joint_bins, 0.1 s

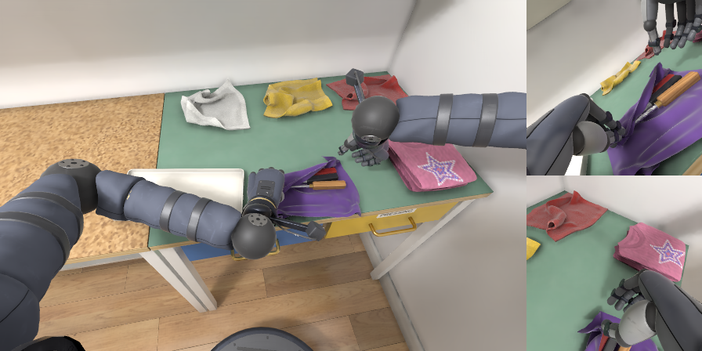R joints 99 37 -114 107 -122 77 -27, 583 -170 879, 29 34 -89, 41 -89 -21, 23, tips 15 28 124, 21 66 126, 4 65 125, -13 66 121, -27 69 109. L joints 63 24 -101 121 -6 -93 101, 480 5 829, 45 -7 -89, -89 3 -45, 0, tips 15 -49 124, 24 -54 127, 4 -43 123, -13 -47 122, -28 -49 110. Torso joints 638. Base. Head 5 52. Camera 125 6 1343, 61 5 -79, 9 -100 0

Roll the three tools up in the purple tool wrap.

130 123 127 123 132 131 117 62 128 128 128 128 128 128 128 128 128 128 128 128 128 128 128 128 128 128 128 128 128 128 0 128 128 128 128 128 128 128 128 128 128 128 128 128 128 128 128 128 128 128 128 128
